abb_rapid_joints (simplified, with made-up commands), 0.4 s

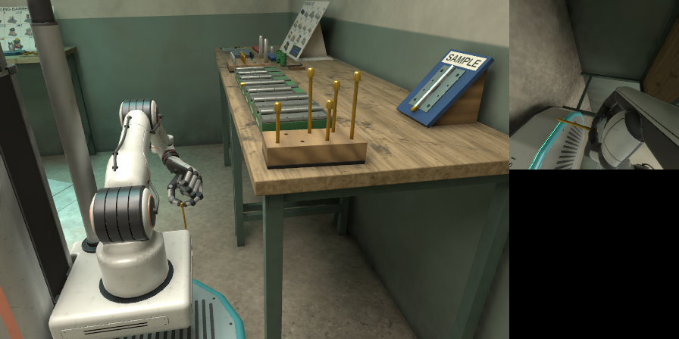R joints -88 65 63 -85 147 31, 147 454 432, -25 -79 -55, 95 -31 2, 0, tips 25 52 155, 26 79 157, 9 63 91, -15 60 81, -31 59 74. Torso joints 108. Base. Camera 244 -710 1118, 13 89 -43, 99 -16 -2
MoveAbsJ [-88.2,64.8,62.5,-84.8,147.1,30.9], v10, fine, tool0;
g_MoveTo 0.0;
Set_thumb [24.6,51.9,154.8];
Set_index [25.9,79.2,156.7];
Set_middle [9.4,63.3,91.4];
Set_ring [-14.5,60.3,81.4];
Set_little [-30.9,58.7,74.1];
Set_torso [108.3];
Set_base [0.0,0.0,0.0];

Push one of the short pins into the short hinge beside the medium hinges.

MoveAbsJ [-88.1,65.2,62.3,-84.7,147.0,31.0], v150, fine, tool0;
g_MoveTo 0.4;
Set_thumb [24.8,54.9,153.3];
Set_index [26.3,75.3,154.7];
Set_middle [9.4,62.9,91.4];
Set_ring [-14.8,60.6,81.0];
Set_little [-30.0,58.3,74.5];
Set_torso [149.4];
Set_base [-0.1,0.1,0.0];
